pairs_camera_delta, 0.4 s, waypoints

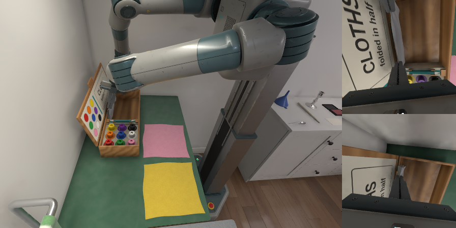R -371 -163 1092, -39 72 58, 91 21 35, 2. L -350 -47 962, -39 72 58, 91 22 35, 2. Camera 1546, 12 -75 -65

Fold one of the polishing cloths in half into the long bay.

R: position x=+0 y=+3 z=+3 grip=+1 | L: position x=+0 y=+2 z=+2 grip=+1
